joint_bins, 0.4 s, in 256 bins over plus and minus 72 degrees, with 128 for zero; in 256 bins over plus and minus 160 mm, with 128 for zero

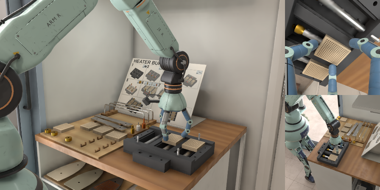R joints 15 35 96 3 42 -22, 502 -139 61, 1 0 -100, 100 8 1, 68, tips 0 -39 146, 38 23 147, -36 21 146. Torso joints 291. Base. Camera -246 -577 405, 77 59 -24, 61 -79 2

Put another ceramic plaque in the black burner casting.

115 119 141 126 125 92 126 128 126 128 127 127 127 127 128 128 128 128 128 128
